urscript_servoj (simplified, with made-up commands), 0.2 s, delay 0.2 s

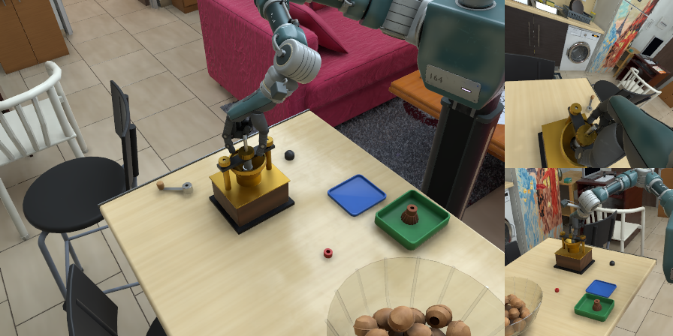R joints 117 46 -116 113 66 -85 124, 568 -184 169, 19 14 -97, 60 -80 0, 29, tips 14 16 124, 15 77 125, 7 44 74, -10 40 65, -22 39 59. Torso joints 678. Camera 1013 424 796, -45 -59 -67, -76 65 -7
servoj([2.0497, 0.8096, -2.0172, 1.9737, 1.1534, -1.4904, 2.1660])
rq_move(177)
set_thumb([0.014, 0.016, 0.124])
set_index([0.015, 0.077, 0.125])
set_middle([0.007, 0.044, 0.074])
set_ring([-0.010, 0.040, 0.065])
set_little([-0.022, 0.039, 0.059])
set_torso([0.678])

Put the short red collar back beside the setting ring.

servoj([2.1178, 0.8050, -1.9588, 1.9423, 1.2389, -1.5504, 2.0930])
rq_move(190)
set_thumb([0.014, 0.020, 0.124])
set_index([0.015, 0.073, 0.125])
set_middle([0.007, 0.044, 0.073])
set_little([-0.021, 0.039, 0.058])
